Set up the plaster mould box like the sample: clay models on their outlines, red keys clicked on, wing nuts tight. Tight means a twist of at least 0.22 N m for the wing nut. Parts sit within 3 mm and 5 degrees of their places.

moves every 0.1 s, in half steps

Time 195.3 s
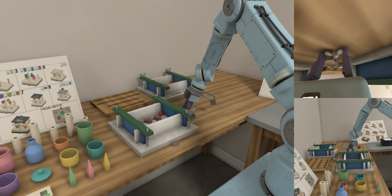C523 R544613476466594499504500400041e572499430

hold
hold
hold
R498480500501498496500
R494460499501494492500
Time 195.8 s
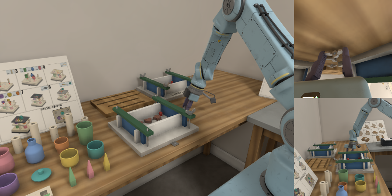C523 R544610476468595499505501400040e571498429

R485460495502484476500
R476474496505472460500
R469478494509466451500
R470476497512462447500
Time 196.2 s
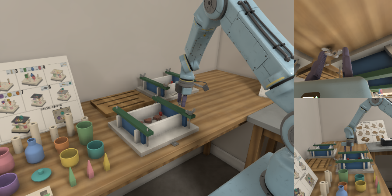C523 R539604475497600500526501403040e553495419

R468474498516460444500e378516431
R464474499523460443500e378522421
R462470499529458444500
R463470501532458447500
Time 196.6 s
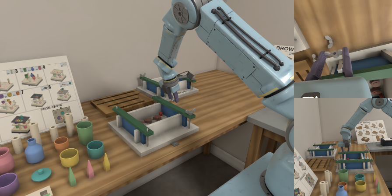C523 R531597475534591523554500416040e529499403

R459468503538456448500
R455466504542454451500
R455464504545454455500
R455466504550456460500
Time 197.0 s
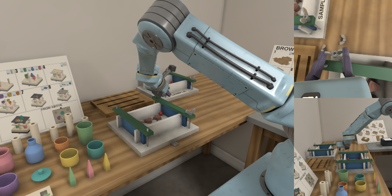C523 R522589476548562562579500439040e508509380

R453466504552458463500e411616374
R457482500544464471500e431620400
R474506499528476483500e455606437
R490516500514488492500
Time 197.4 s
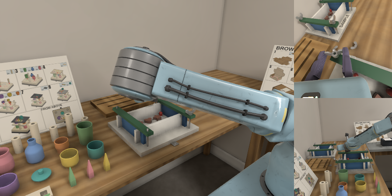C523 R514587476540534585591499458040e493532360

R496510501
hold
hold
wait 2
R498500502
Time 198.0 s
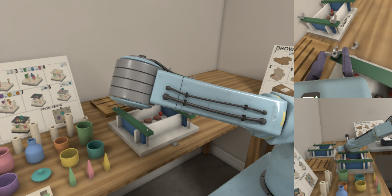C523 R514587476539533586591499459040e492536358

R495502503500502498500
R498506502
R500508500
R500508500
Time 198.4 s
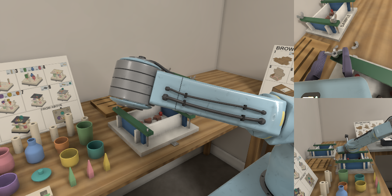C523 R513588477540533586591499458040e492537359

R500508500
R500506500
hold
hold
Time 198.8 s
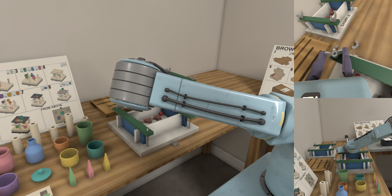C523 R513589477540533586591499458040e492538359

R500504500500500500510
R500504500500500500509
R500502500
hold
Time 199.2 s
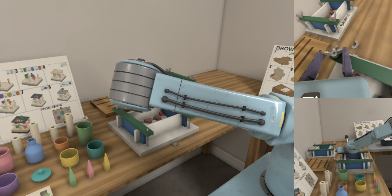C523 R513590477540533586591499458050e492539359

R502500500489500504500
R504502503469500515500e534402547
R505500505456500520500e559366576
R503502505451500522500
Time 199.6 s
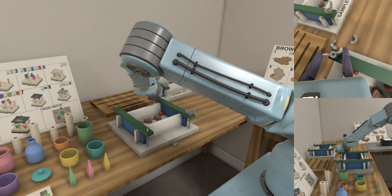C523 R514591477535557574591498458050e498521368

R501500504451500524500e597374601
R501498504453500522500
R500496502453500522500
R502496502453500522500
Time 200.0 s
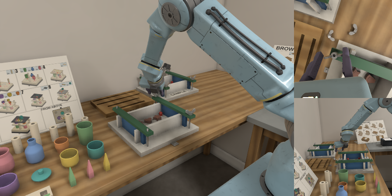C523 R515590478524584549591498459050e520499390

R500496502453500522500
R500496502451502524500
R502496502449502525500
R502494502444502526500
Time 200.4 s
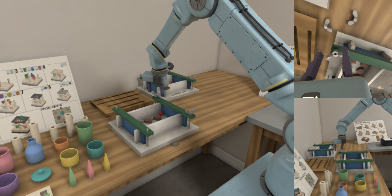C523 R514589478508599515591499459050e540493408

R493496505456500520500
R482500509480500511500
R477504490495506503500
R484504465500512500500
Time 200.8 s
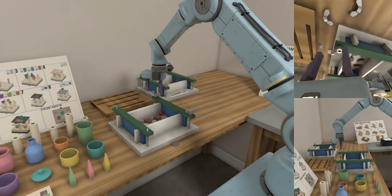C523 R511589478501600501590500457050e546497416

R473504458500516500500
R451504477500516500500
R449504511498516500500
R462502542498516500500
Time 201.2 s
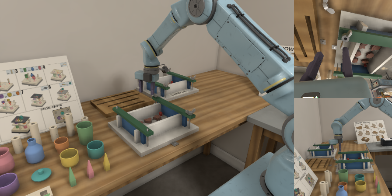C523 R502589476501600500584499446050e541498414

R494502554500516500500
R529502550502516500500
R550500525502516500500e515496507
R560500497500518500500
